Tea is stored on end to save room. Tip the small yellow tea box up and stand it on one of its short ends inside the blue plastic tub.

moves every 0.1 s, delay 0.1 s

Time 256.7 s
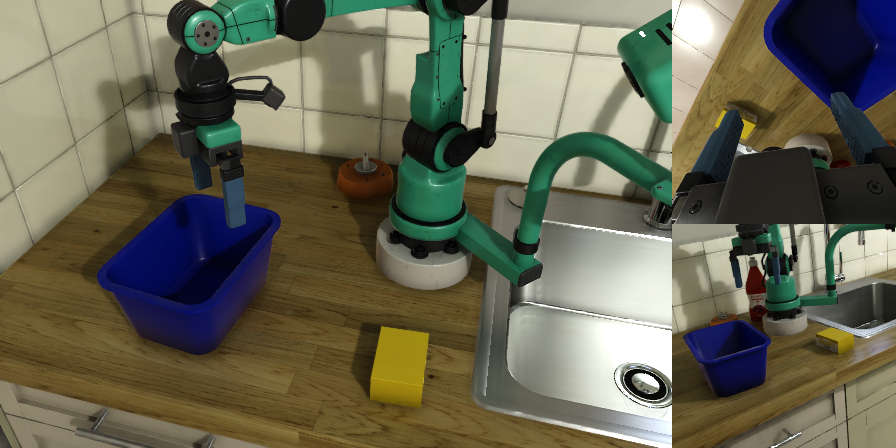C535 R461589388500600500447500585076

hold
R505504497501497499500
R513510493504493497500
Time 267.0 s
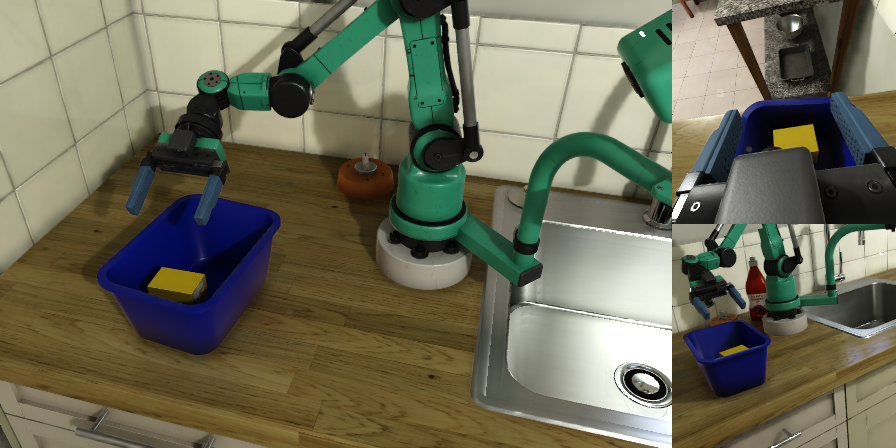C535 R443599397478544413403500525076

hold
hold
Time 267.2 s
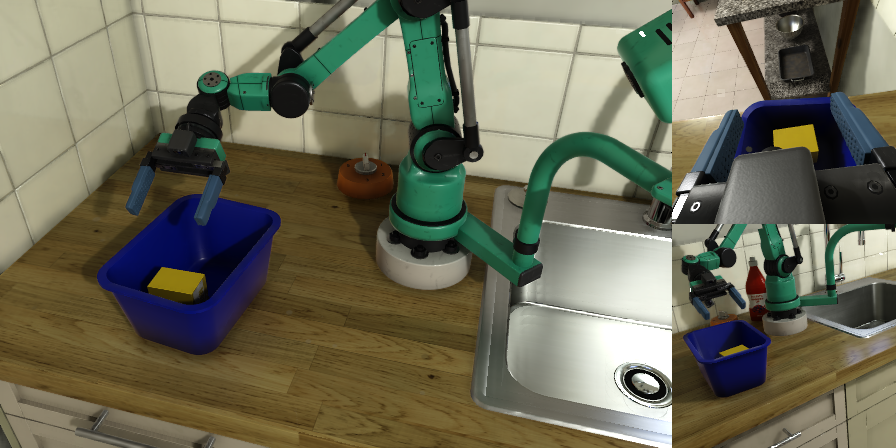C535 R443599397478544413403500525076

hold
hold
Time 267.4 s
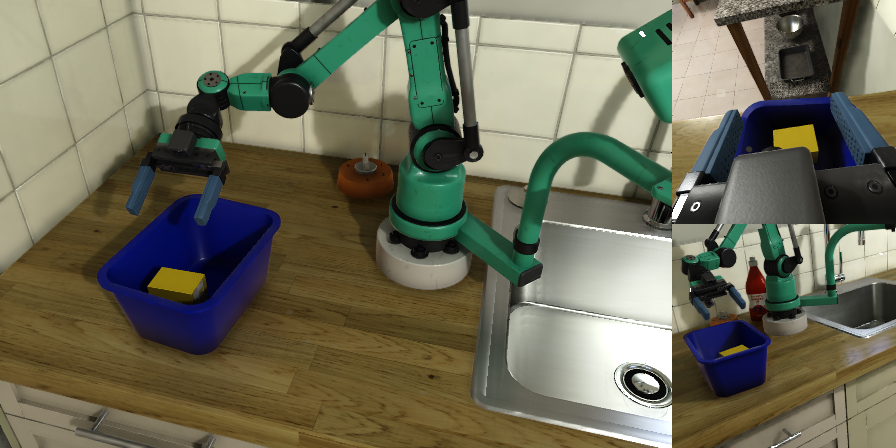C535 R443599397478544413403500525076

hold
hold
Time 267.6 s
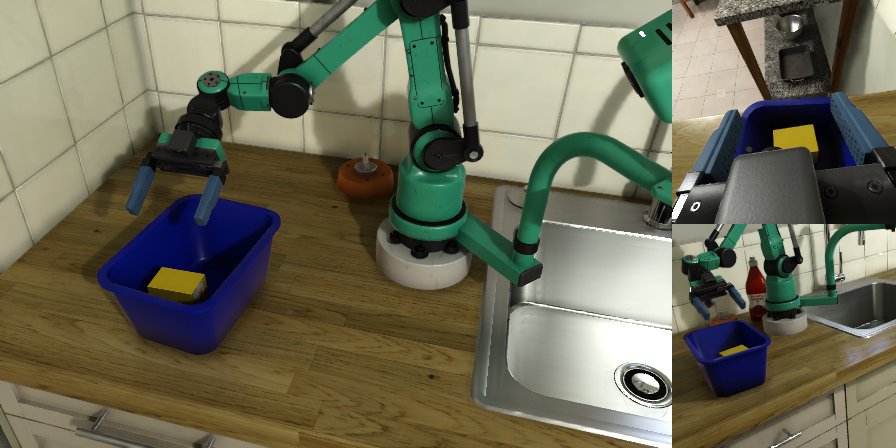C535 R443599397478544413403500525076

done
